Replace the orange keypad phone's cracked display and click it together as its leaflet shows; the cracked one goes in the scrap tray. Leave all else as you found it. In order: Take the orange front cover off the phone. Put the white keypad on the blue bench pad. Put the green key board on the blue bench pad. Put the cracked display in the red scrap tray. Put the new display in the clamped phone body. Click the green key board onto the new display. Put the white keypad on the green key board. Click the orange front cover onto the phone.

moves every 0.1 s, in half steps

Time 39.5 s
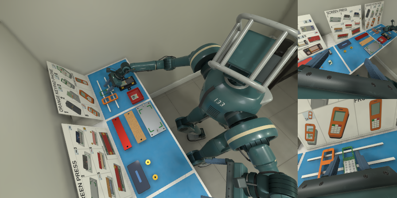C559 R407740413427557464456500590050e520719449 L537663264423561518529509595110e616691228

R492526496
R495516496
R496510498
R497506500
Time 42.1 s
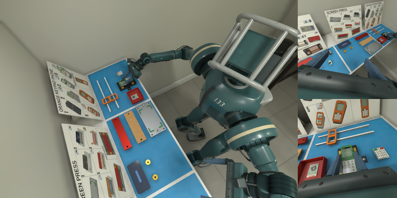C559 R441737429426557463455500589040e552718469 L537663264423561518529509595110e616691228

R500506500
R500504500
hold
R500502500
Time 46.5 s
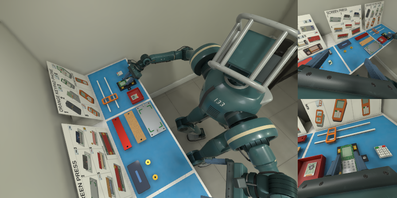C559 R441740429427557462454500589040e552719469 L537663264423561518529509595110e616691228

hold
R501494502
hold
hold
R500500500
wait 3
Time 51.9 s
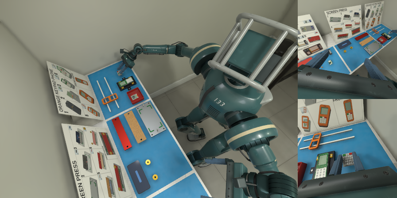C559 R430734448429560463454500589031e543711472 L537663264423561518529509595110e616691228

R571490428e558506513
R569502432500500500500e554514504
R556510444
R537514462499500498500
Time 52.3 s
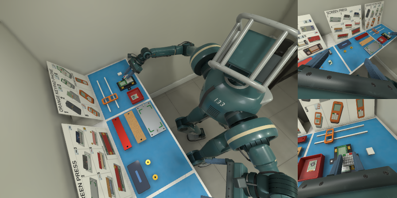C559 R444734435428560464455500589031e554713473 L537663264423561518529509595110e616691228

R519514479
R507512490
R502510496
R500506500
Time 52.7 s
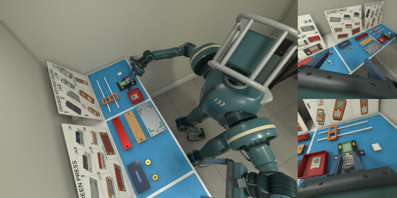C559 R447736432429560464455500589031e557715473 L537663264423561518529509595110e616691228

R498504501
hold
R500502500
hold
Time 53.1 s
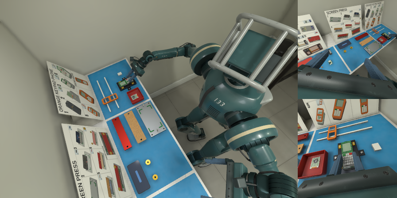C559 R447737432429560464455500589031e557715473 L537663264423561518529509595110e616691228

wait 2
R501500502
R501502502
R501502502500502500500
R500504500
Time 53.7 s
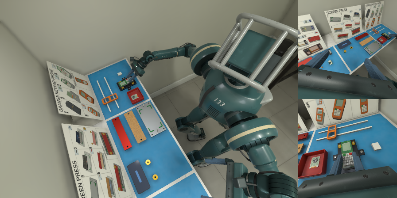C559 R447737432429560464455500589031e557715472 L537663264423561518529509595110e616691228

R500504500
R500506500
hold
R500504500
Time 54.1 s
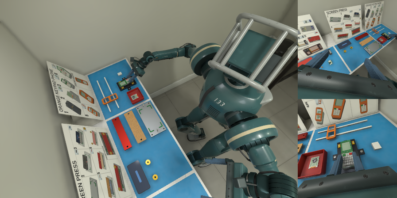C559 R447738432428560464455500590031e557716472 L537663264423561518529509595110e616691228

hold
hold
hold
R500504500500500500511
hold
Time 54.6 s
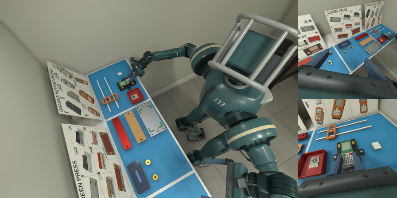C559 R447738432428560464455500590031e557716472 L537663264423561518529509595110e616691228

hold
hold
hold
hold
R500496500
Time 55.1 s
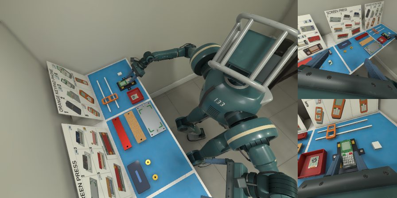C559 R447738432428560464456500590042e557716472 L537663264423561518529509595110e616691228

R500496500500500500484
hold
hold
hold
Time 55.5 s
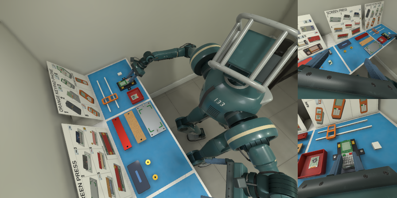C559 R447738432428560464456500590031e557716472 L537663264423561518529509595110e616691228

hold
R500498500500500500493
R500498500500500500504
R500500500
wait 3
R500498500
hold
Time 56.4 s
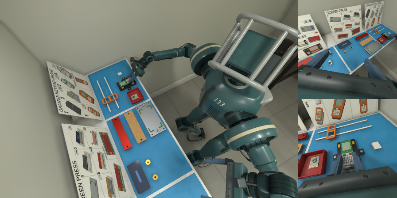C559 R447738432428560464456500590031e557716472 L537663264423561518529509595110e616691228

R499498498
R499500498
R500502500
R500504500
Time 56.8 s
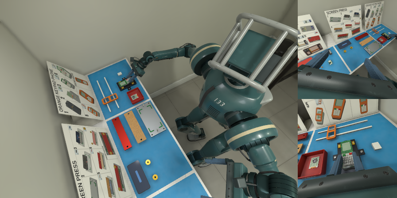C559 R447738432428560464456500590031e557716472 L537663264423561518529509595110e616691228

R500504500
hold
hold
R500502500502500499511
hold
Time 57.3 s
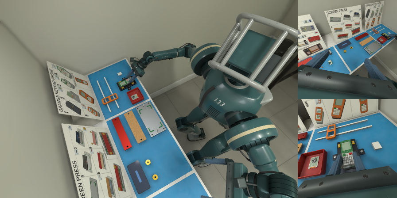C559 R447738432429560465455500590038e557716472 L537663264423561518529509595110e616691228

R500500500
hold
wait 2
R500482500
R497468495500500500519
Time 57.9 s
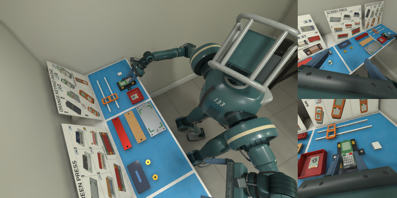C559 R447737432429560465455500590042e557715472 L537663264423561518529509595110e616691228

R476472473498500501500
R454486449
R438496433500500503500
R431500424
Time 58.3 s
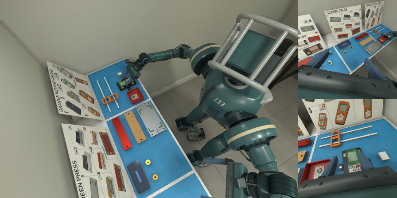C559 R438733423428559464455500589061e546716469 L537663264423561518529509595110e616691228

R428502419498502501500
R426502420498502501500
R430504422500500503500
R436506427500500503500
